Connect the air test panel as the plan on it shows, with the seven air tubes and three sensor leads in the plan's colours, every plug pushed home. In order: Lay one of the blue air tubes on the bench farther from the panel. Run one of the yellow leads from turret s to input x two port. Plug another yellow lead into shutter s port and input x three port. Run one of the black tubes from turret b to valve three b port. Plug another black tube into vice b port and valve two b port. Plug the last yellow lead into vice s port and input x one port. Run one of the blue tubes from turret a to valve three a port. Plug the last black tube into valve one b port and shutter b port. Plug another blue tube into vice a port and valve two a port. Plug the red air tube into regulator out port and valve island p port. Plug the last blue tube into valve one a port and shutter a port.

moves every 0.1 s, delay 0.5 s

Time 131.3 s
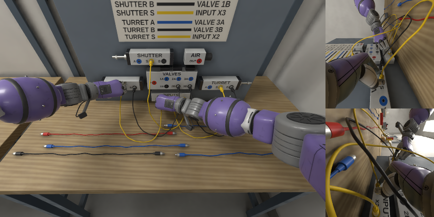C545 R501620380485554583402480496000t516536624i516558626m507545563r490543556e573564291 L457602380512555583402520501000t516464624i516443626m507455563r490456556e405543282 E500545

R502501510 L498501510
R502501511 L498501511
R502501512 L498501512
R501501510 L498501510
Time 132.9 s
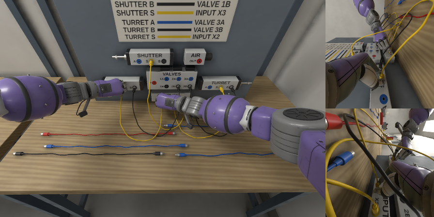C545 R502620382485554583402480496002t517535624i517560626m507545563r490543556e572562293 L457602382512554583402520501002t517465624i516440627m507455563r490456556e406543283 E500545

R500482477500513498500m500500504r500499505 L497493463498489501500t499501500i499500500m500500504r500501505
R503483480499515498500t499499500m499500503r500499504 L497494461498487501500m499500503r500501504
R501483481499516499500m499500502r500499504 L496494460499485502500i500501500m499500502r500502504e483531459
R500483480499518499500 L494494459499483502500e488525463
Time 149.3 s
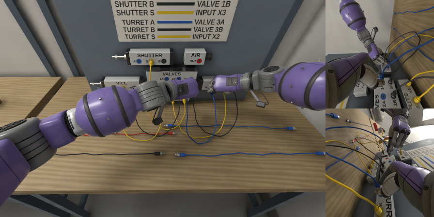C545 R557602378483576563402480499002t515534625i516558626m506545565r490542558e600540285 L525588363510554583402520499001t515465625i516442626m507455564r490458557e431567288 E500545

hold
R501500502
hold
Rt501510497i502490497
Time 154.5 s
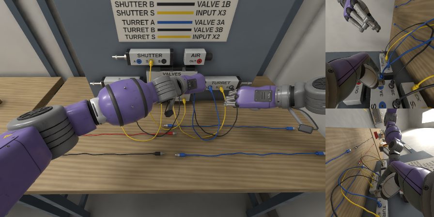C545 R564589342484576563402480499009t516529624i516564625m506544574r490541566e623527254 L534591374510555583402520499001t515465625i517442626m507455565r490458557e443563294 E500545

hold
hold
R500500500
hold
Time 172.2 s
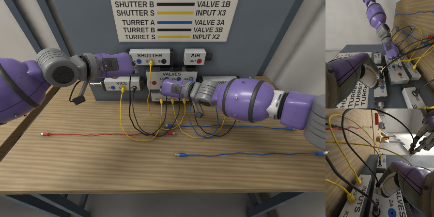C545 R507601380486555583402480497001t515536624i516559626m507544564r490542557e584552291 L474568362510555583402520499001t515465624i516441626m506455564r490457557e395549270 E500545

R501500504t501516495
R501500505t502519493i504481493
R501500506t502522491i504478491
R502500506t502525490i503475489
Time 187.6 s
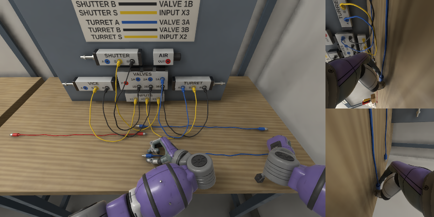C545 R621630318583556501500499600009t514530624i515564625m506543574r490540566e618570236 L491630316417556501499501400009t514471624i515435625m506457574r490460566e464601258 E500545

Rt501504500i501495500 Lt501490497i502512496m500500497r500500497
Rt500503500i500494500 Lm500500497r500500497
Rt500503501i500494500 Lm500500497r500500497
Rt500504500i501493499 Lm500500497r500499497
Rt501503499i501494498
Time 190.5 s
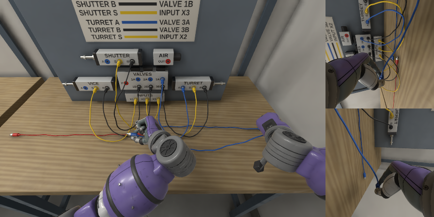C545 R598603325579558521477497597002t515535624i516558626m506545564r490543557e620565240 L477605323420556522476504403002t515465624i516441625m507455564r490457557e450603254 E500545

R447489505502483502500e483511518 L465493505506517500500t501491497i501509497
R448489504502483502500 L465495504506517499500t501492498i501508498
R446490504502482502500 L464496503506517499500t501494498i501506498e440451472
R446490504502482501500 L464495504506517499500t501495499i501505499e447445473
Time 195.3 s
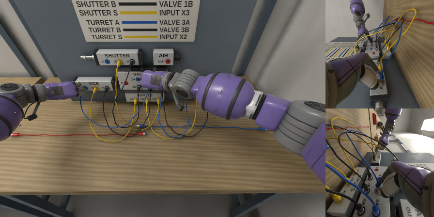C545 R489591379487554583402480497001t516535624i516558626m507545564r490543557e575558293 L413602378512555583402520501001t515465624i516441625m507456564r490457557e404565273 E500545

R501500505i506469484 L499500505t502480492i504521491m500499499
R501501506r500501500 L499500505t502477490i504524489r500500499
R502501507500500500500 L500500506t503474488i502526487
R502501507 L501501506t504474488i499527486m500500499
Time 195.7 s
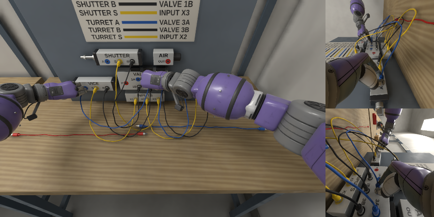C545 R489591379487554583402480497001t516535624i516558626m507545563r490542556e575558293 L413602378511555583402520501001t515464624i516440625m507456564r490457557e404565273 E500545

R503500508 L500501508t506474488
R503501509 L500501509501500500500i504527487
R502502510 L500501510
R502502511 L500501511
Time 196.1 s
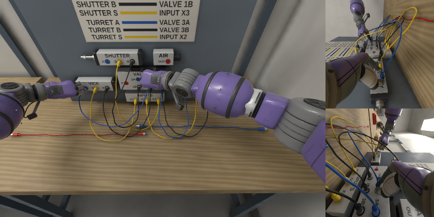C545 R489591380486554583402480497000t516536624i516558626m507545563r490543556e574557294 L412602379511555583402520500000t515463623i522442625m507455564r490457557e406564275 E500545

R503502512 L499501512
R503502513t500528487m500501499 L499502512
Rt501528487
R503503512
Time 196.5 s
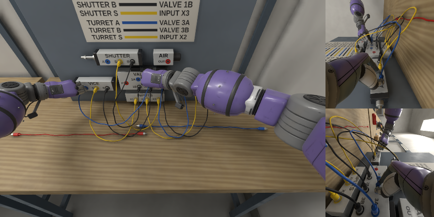C545 R489591381486555583402480497000t517537624i516558626m507545563r490543556e574555296 L412602380512555583402520502000t515463623i516442625m507455563r490457556e408563278 E500545

hold
hold
hold
hold
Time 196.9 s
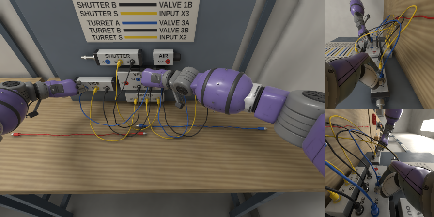C544 R489591382486555583402480496000t518537624i516558626m507545563r490543556e573554297 L412602382513554583402520502000t519462623i516441625m507455563r490457556e411560283 E500545

hold
hold
Le500494503
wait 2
Le501494503
hold
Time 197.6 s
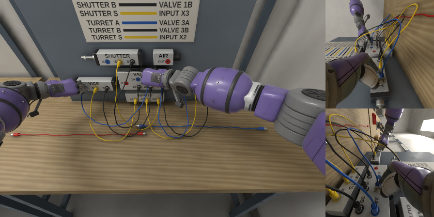C545 R489591383486555583402480496000t519537624i516558626m507546562r490543556e573553297 L412602382513554583402520502000t520462623i516441625m507455563r490457556e412560283 E500545

hold
Le502495504
hold
Rt499523490i505474488 Lt499480492i504523490
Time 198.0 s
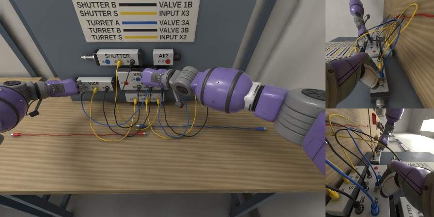C545 R489591383486555583402480496000t519537624i516558626m507546562r490543556e573553297 L412602382513554583402520502000t520461623i516441625m507455563r490457556e411559283 E500545

R502503505t500509497i502490497 L499502504t499492497i501509497e492494496
R502502503t500499500i500501500 L501502500t500501500i499500500e481492488
R501502502t500499500 L501502498t499501500i498499500e485495489
R501502501t500498500i500501500 Lt500502500i500499500e493499494
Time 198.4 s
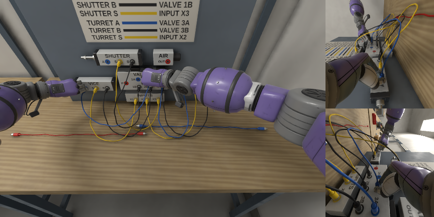C545 R489591383486555583402480496000t519537624i516558626m507546562r490543556e573553297 L412602382513554583402520502000t520462623i516441625m507455563r490457556e410557283 E500545

R501498494t500498500i500501500 L500497494500499500500t500502500i500499500
R502494487500501500500t499495500i499505499m500500501r500499501 L499493486500498500500i499499500
R502488479500503500500t498496501m500499505r500498505 L497487478500497500500
R502487474499505500500t497497500i499503499m500498507r500497506 L497487472499495500500t499502500m500500502r500501502
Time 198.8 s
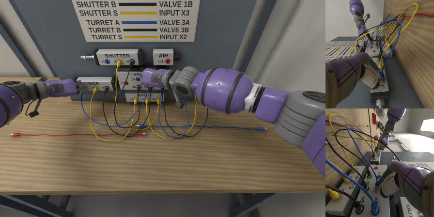C545 R489590382486554583402480497001t520536624i516559626m507546562r490543556e573554295 L412602381512554583402520501000t520462623i516439625m507455563r490457556e406554280 E500545

R501488473499509499500t497499500m500497506r500498506 L497489470499492501500t497503501i500499500m500501505r500501505
R499491474499512498500i500499500m500500505r500499505 L498492468499488501500t496504501m500503506r500503506
R498493473499515498500m500500505 L498494465498485501500m500501506r500502506
R498493473499517498500t499499500m499501504r500500502 L498495464498484501500t498502501r500501505
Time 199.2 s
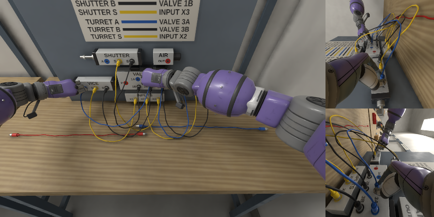C545 R490589379487555583402480498006t519533624i516562626m507546563r490543556e575557293 L412600378510554583402519499004t520465623i516438625m507455563r490457556e399552273 E500545

R498494473498519498500r500500501 L499495464498483501500m499499504
R497496473498519498500 L498495464498482501500t499501500m499499503
R498498473498519498500 L497496463498482502500m500500502r500500501
R498503474499518498500 L497497465498482502500m500500502
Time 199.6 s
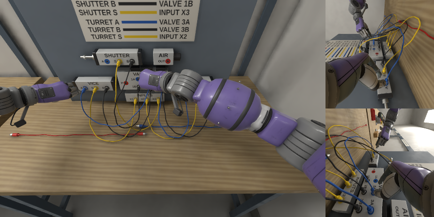C545 R491585368497556583402482509009t516530624i515565625m507543570r490540564e578568287 L410596366499556583403518487007t518468624i515436626m507457567r490459560e385545256 E500545

R499508475498518498500 L494498470499482502500
R500513477498519498500 L489500477499482502500
R501517479498519497500 L482504486498481502500
R502520480498518497500 L476508494498481502500
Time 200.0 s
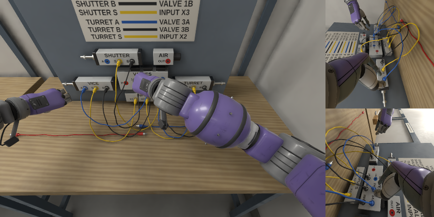C545 R491582357520558579408484535010t515529624i515565625m506543574r490540566e571577284 L408594350477558578409516462009t516470625i515436626m506457572r490460565e379539239 E500545

R502520481498518498500e478508493 L472512501498482502500
R502520481498518498500 L469513505498482502500
R503520480498518497500 L467514506498481502500
R503520480498518497500 L467514506498481502500
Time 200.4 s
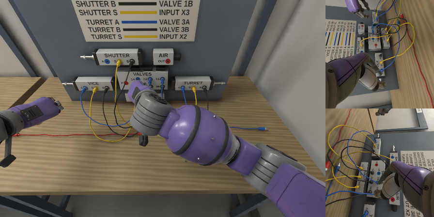C545 R492585346541559570420487558010t515529624i515565625m506544574r490540566e560583282 L405593337456558568422512439009t515471624i515436626m506457574r490460566e377535230 E500545

R503519481498518498500 L467513507499482502500e504514514
R504520482498518498500e480503494 L467513507499482502500
R504520483498518498500e480504492 L469515506498482502500
R503519486498518498500e475511481 L473514507498482502500
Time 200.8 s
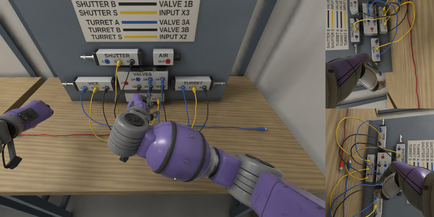C545 R494593338559559555437491577010t515529624i515565625m506544574r490540566e551587279 L393597336438559552441508420009t515471624i515436626m506457574r490460566e377537232 E500545

R502518489498516498500e473513475 L480515505498483502500
R502518493498514498500e476510478 L486515504499485501500
R501516497499512499500e480504486 L492514503499487501500
R500514499499510499500e484501491 L497513503499490501500
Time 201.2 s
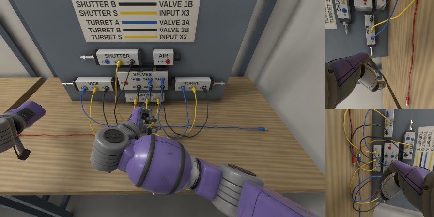C545 R496600330571559538457494590010t515529624i515565625m506544574r490540566e542590275 L380602338426558535461506408009t515471624i515436626m506457574r490460566e379542238 E500545

R500511500500508499500 L500511502499492501500
R500509500500506499500 L500509501499493501500
R500505500 L500505500
R500502500500501500500
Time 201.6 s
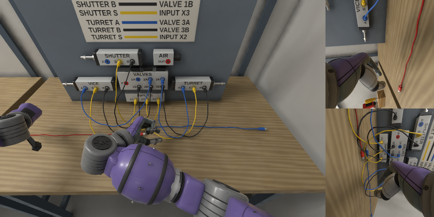C545 R498609323581557516482498598010t515529624i515565625m506544574r490540566e532594267 L369609339419557511488502401009t515471624i515436626m506457574r490460566e382548246 E500545

hold
hold
B500501500
B500504500
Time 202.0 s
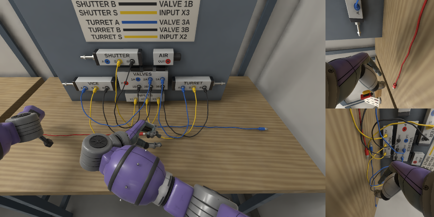C545 R498614323583556505494499600010t515529624i515565625m506544574r490540566e527594264 L368614339417556501500501400009t515471624i515436626m506457574r490460566e385553251 E500545

B500511500
B500520500
B500527500
B500531500
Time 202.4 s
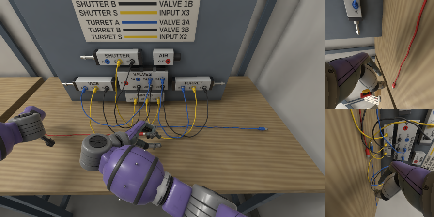C545 R498614322583556504496499600010t515529624i515565625m506544574r490540566e526594264 L368615339417556499502501400009t515471624i515436626m506457574r490460566e385553252 E500545

B500530500
B500527500
B500521499
B500514499
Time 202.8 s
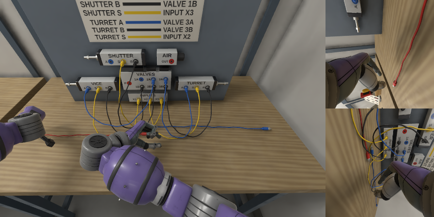C545 R498614322583556504496499600010t515529624i515565625m506544574r490540566e527594264 L367614339417556499502501400009t515471624i515436626m506457574r490460566e386553252 E500545

hold
hold
hold
hold
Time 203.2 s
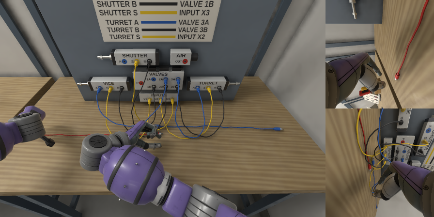C545 R498614322583556504496499600010t515529624i515565625m506544574r490540566e528594264 L368615339417556499502501400009t515471624i515436626m506457574r490460566e387553252 E500545

hold
hold
hold
R500501500
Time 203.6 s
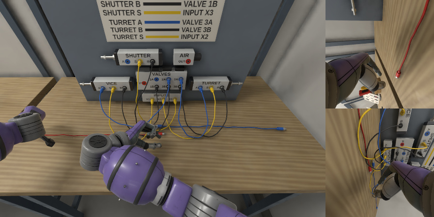C545 R498614322583556504496499600010t515529624i515565625m506544574r490540566e526594264 L367614339417556499502501400009t515471624i515436626m506457574r490460566e385553252 E500545

R500507500e501499502 L500503500
R499514502e503498504 L500506500
R500519508e502496508 L500509500
R500519514e500492511 L500510500
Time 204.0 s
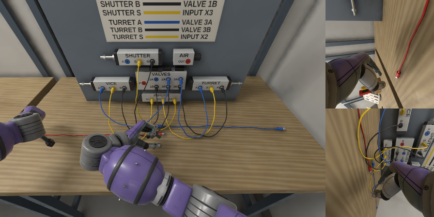C545 R498614322583556504496499600010t515529624i515565625m506544574r490540566e526594264 L368615339417556499502501400009t515471624i515436626m506457574r490460566e385553252 E500545

R499513522e497486517 L500510500
R499506528e495481521 L500510500
R500503529e495480520 L500510500
R499500525e494482516 L500508500
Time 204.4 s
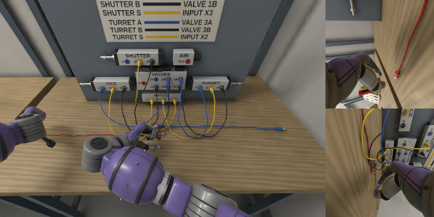C545 R498618323583556504496499600010t515529624i515565625m506544574r490540566e527593265 L368616339417556499502501400009t515471624i515436626m506457574r490460566e386554252 E500545

R499499521e494483514 L500507499
R500500517e496486511 L500506500
R500500510 L500504500
hold
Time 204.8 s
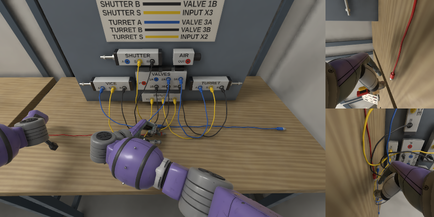C545 R498623333583555504496499600010t515529624i515565625m506544574r490540566e525588271 L368620339417556499502501400009t515471624i515436626m506457574r490460566e387556253 E500545

hold
hold
hold
hold
